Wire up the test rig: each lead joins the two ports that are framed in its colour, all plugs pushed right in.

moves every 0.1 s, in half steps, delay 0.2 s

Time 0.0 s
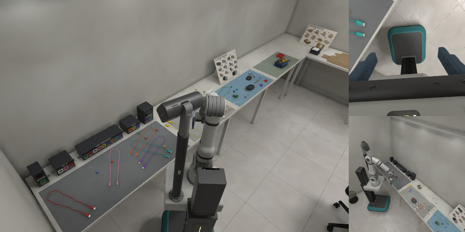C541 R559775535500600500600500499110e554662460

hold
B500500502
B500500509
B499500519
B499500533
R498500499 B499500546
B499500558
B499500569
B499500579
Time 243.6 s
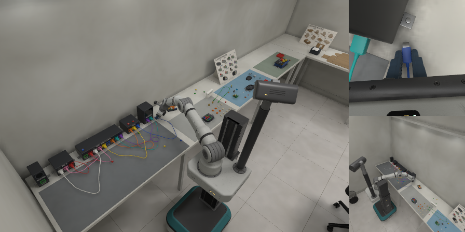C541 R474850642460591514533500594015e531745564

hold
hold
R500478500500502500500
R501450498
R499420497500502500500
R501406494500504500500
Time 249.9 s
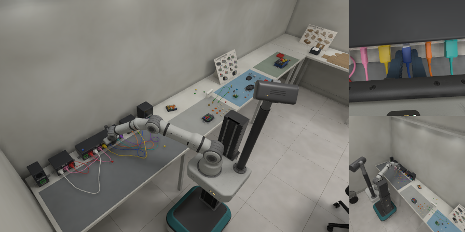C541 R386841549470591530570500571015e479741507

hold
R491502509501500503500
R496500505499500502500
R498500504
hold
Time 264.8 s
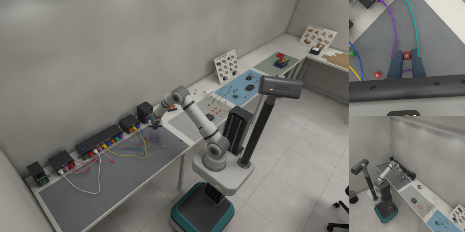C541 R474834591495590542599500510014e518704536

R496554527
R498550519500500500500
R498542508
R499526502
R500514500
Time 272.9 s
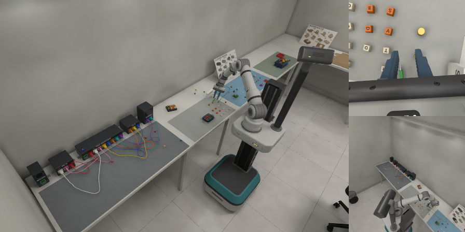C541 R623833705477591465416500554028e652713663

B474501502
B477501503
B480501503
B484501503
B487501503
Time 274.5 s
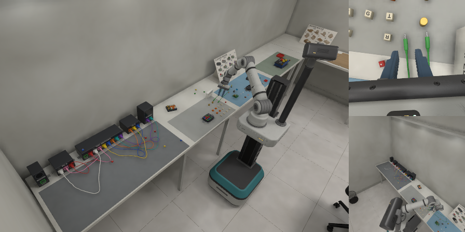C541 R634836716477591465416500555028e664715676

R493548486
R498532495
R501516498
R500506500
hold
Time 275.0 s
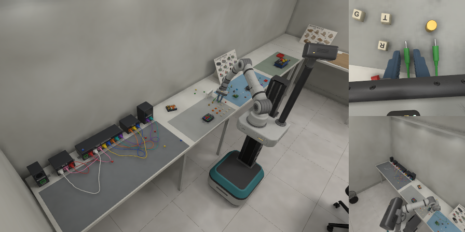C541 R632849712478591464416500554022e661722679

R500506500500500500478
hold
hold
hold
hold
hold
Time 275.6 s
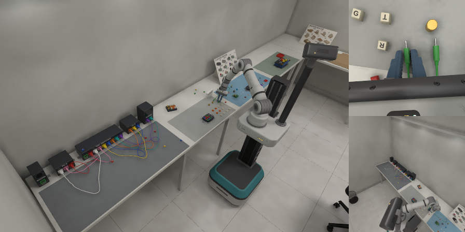C541 R632849712477591464416500554009e661722680

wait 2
R498484504
R496458509500502500500
R493428521502504501500
R489414533500506500500
R486406544500508500500
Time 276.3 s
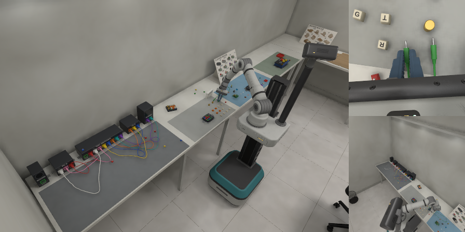C541 R631844713477591465416500555009e661717677

R483404552500508500500
R482402553500508500500
R483402552500510500500
R484400550499512502500
R486396544497514503500
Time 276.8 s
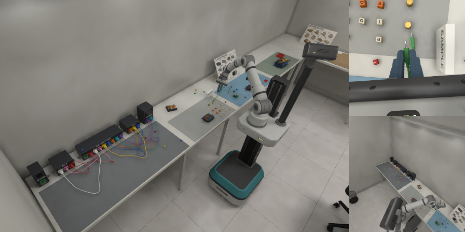C541 R628822724475591466420500560009e663711674

R490392537496516505500
R493390530496520505500
R497390521493522506500
R499388517492522507500
R500388513491524509500
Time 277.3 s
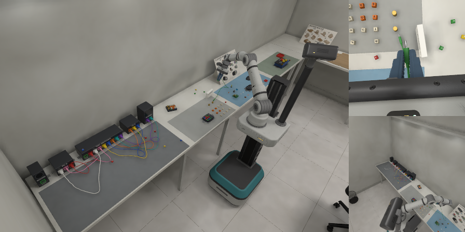C541 R625795734468589468429500570009e665705671

R501386507493526510500
R504386502492528512500
R506384501492528512500
R508386502491528514500
R508386497493530515500
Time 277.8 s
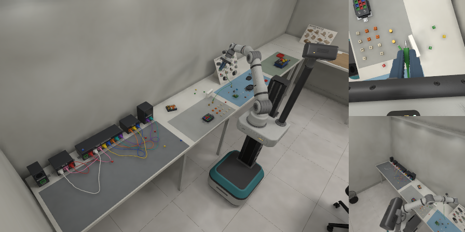C541 R625762737453584472448500586009e672695664

R510386493493532515500
R509384491495532515500
R509386491495530515500
R508388488497532516500
R506388483498532514500
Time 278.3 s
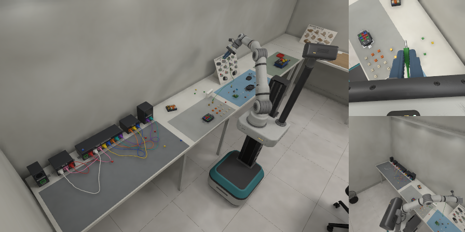C541 R628732736436575483474500596009e678684653

R501386478498534514500
R495388473499534513500
R492392470501534512500
R488394464502534510500
R484396459501534507500
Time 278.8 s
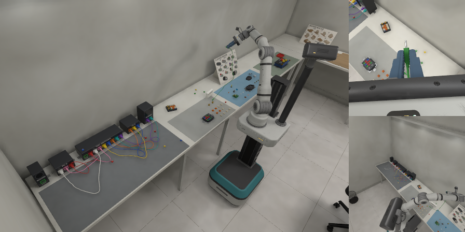C541 R628704731425566502503500600009e681673636

R475402453500534504500
R471408449501532503500
R467414443501532503500
R462418439500532500500
R457426432499532497500
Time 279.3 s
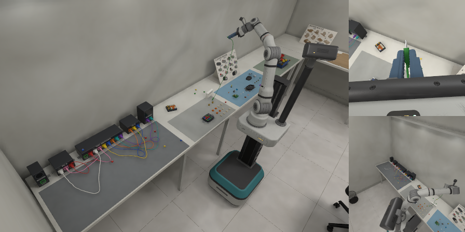C541 R623681721426563523530500595009e681666618

R453432430499530497500
R450440426497528497500
R452450432495524496500
R460462444495518496500
R470474460497514497500
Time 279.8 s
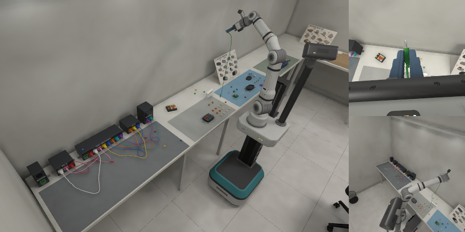C541 R612662703436564542555500583009e681663600

R485486480
R494496493
hold
hold
hold
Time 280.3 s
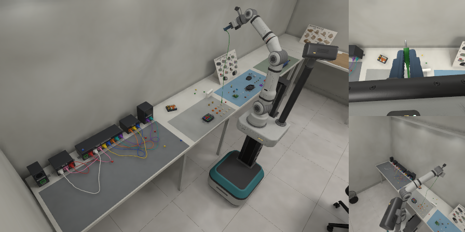C541 R606656694443567547564500577009e681663597

hold
hold
hold
hold
hold
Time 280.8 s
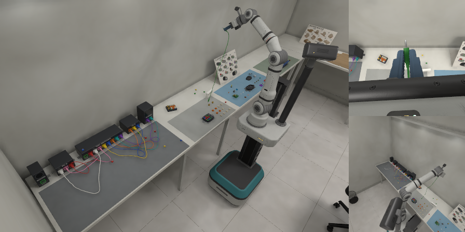C541 R606656694442567547564500577009e681663597

hold
hold
hold
hold
hold
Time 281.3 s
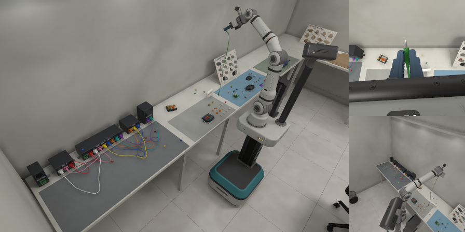C541 R606656694442567547564500577009e681663597

hold
hold
hold
hold
hold
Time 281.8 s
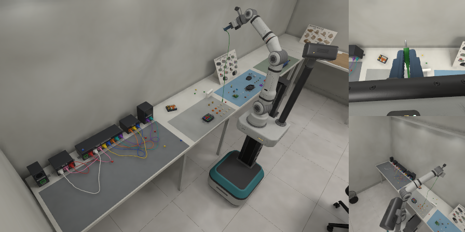C541 R606656694442567547564500577009e681663597

hold
hold
hold
hold
hold
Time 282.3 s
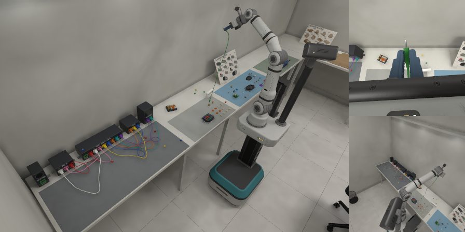C541 R606656694442567547564500577009e681663597

hold
hold
hold
hold
hold
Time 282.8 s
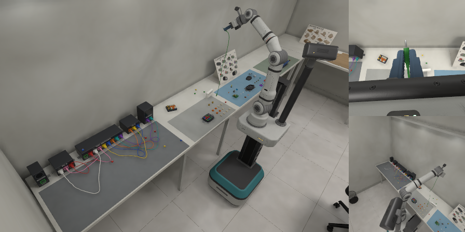C541 R606656694442567547564500577009e681663597

hold
hold
hold
hold
hold
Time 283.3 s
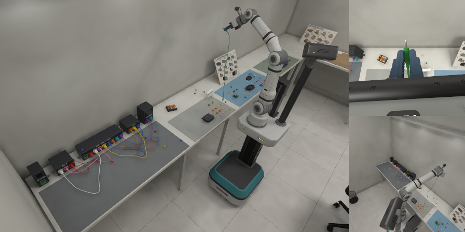C541 R606656694442567547564500577009e681663597

hold
hold
hold
hold
hold
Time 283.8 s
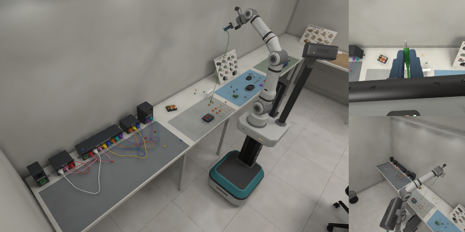C541 R606656694442567547564500577009e681663597

hold
hold
hold
hold
hold
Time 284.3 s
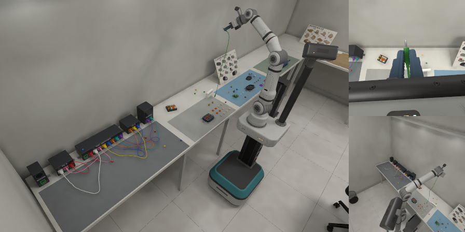C541 R606656694442567547564500577009e681663597

hold
hold
hold
hold
hold
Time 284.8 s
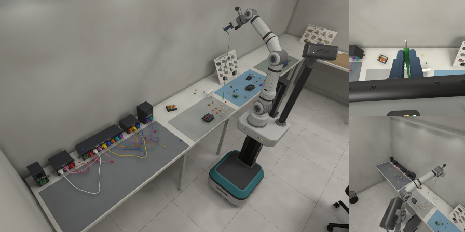C541 R606656694442567547564500577009e681663597

hold
hold
hold
hold
hold
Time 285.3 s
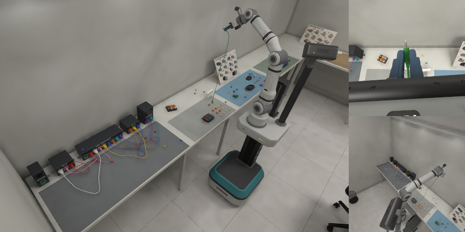C541 R606656694442567547564500577009e681663597

hold
hold
hold
hold
hold
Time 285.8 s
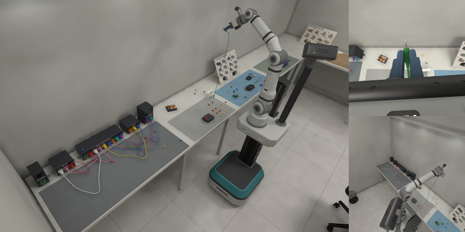C541 R606656694442567547564500577009e681663597

hold
hold
hold
hold
hold
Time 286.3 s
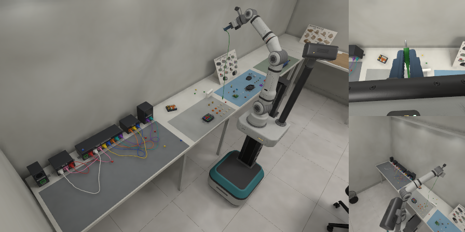C541 R606656694442567547564500577009e681663597

hold
hold
B502500500
B504500500
B507500500
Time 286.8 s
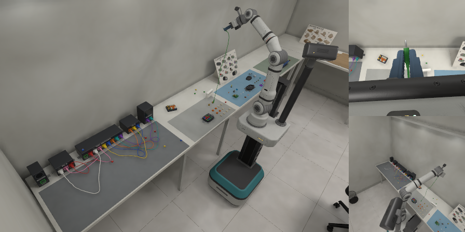C541 R606656694442567547564500577009e681663597

B510500500
B513500500
B516500500
B519500500
B522500500
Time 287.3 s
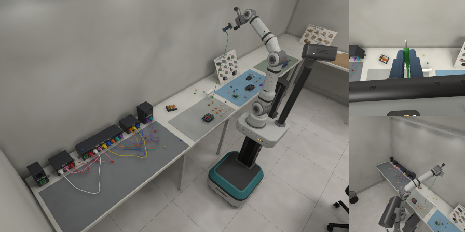C541 R603656691442567547564500577009e677663593

B524500500
B527500500
B530500500
B533500500
B535500500
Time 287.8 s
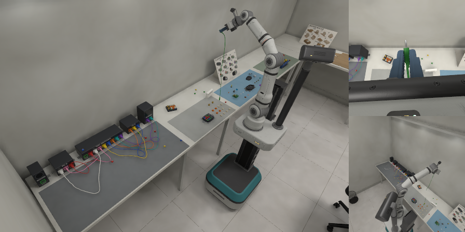C541 R594656682442567547564500577009e667663584

B537500500
B540500500
B542500500
B545500500
B547500500
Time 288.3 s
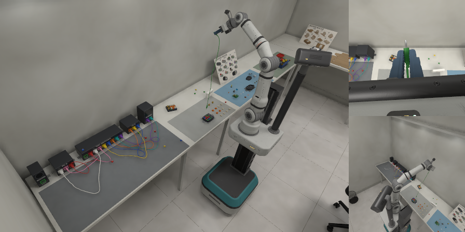C541 R580656669442567547564500577009e653663570

B549500500
B550500500
B552500500
B554500500
B555500500
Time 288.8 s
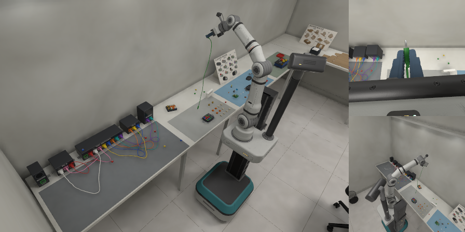C541 R564656653442567547564500577009e639663555

B557500500
B558500500
B559500500
B560500500
B561500500
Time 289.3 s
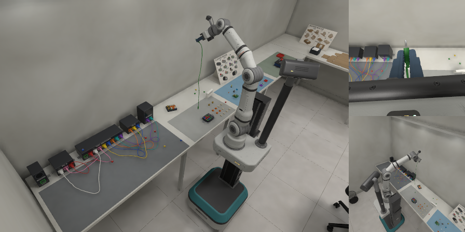C541 R542656630442567547564500577009e614663531

B562500500
B563500500
B564500500
B564500500
B564500500
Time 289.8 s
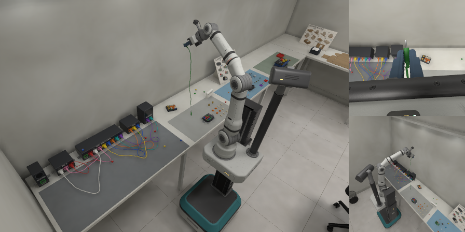C541 R522656610442567547564500577009e596663512

B563500500
B563500500
B564500500
B564500500
B563500500
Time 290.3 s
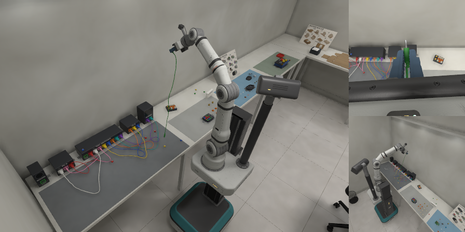C541 R496656584442567547564500577009e568663484

B562500500
B561500500
B560500500
B560500500
B559500500
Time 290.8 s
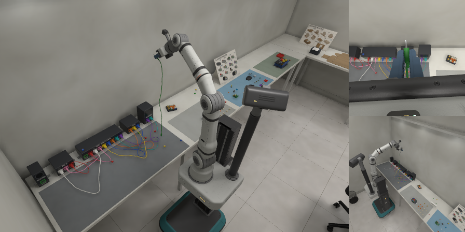C541 R475656563442567547564500577009e550663466

B557500500
B556500500
B554500500
B553500500
B551500500
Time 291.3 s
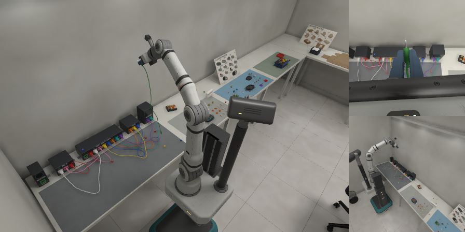C541 R452656540442567547564500577009e525663441

B549500500
B547500500
B545500500
B543500500
B540500500
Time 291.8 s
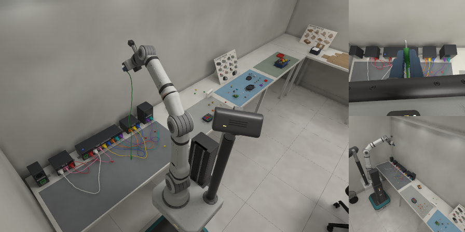C541 R435656524442567547564500577009e510663426

B538500500
B536500500
B533500500
B530500500
B528500500
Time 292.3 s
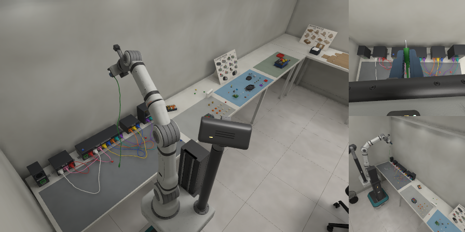C541 R419656508442567547564500577009e493663409

B526500500
B523500500
B519500500
B516500500
B514500500
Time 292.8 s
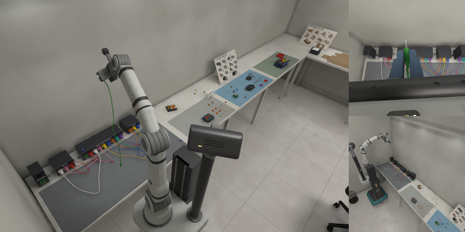C541 R410656498442567547564500577009e484663400

B511500500
B508500500
B505500500
hold
hold
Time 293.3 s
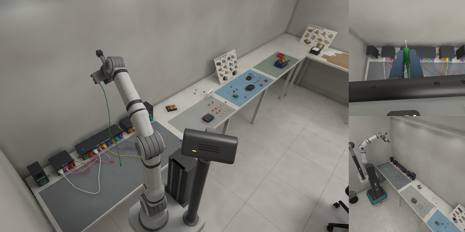C541 R406656494443567547564500577009e481663397

hold
hold
hold
hold
hold
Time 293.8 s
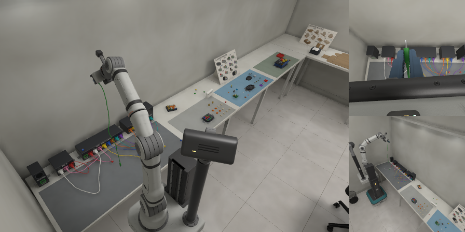C541 R405656494442567547564500577009e480663397

hold
hold
hold
hold
R487520494
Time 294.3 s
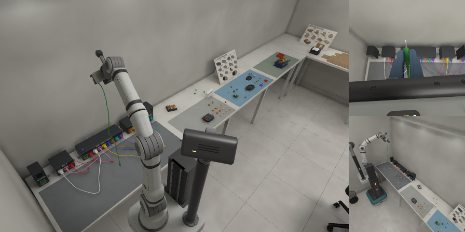C541 R405656494442567547564500577009e480663397

R474542490499500497500
R457568483497500497500
R447582480495502496500
R442594478495502496500
R440596477496502494500
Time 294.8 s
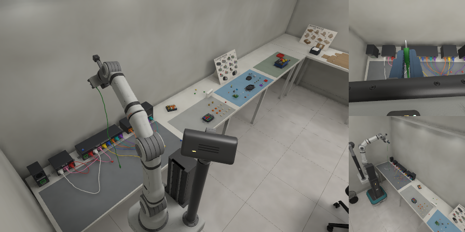C541 R399667492444568547564500577009e481662394

R440596477496500494500
R442596478494500495500
R442596478494500495500
R440596477495502496500
R440594477495502496500
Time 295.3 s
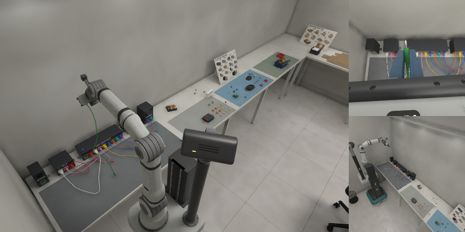C541 R386689486447572545565500576009e480662395

R440596477495500496500
R442594478495500496500
R440596477495502496500
R441596475495502496500
R440596477495500496500
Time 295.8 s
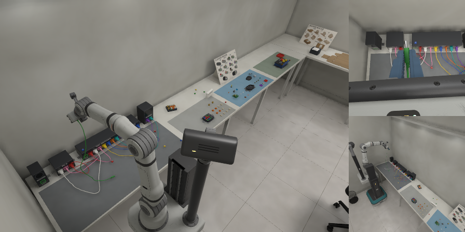C541 R370714481451576543566500575009e472663399

R442594478495500496500
R442594478495502496500
R443596476495502496500
R441596475495500496500
R442596478495500496500
